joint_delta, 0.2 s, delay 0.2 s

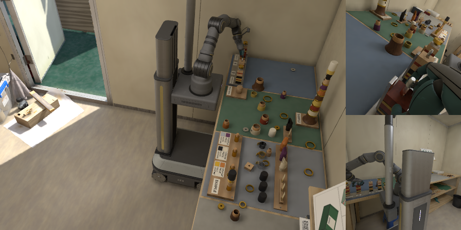R joints -81 37 -10 83 -23 87 168, 277 367 88, 33 9 -94, 14 -99 -4, 21, tips 13 16 91, 14 62 92, 6 37 52. Torso joints 459. Base. Camera 268 -1530 1318, -18 69 -70, 97 25 1

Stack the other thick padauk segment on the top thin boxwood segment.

R500501500502500497501508t500494500i500506500m500500502 B500500500
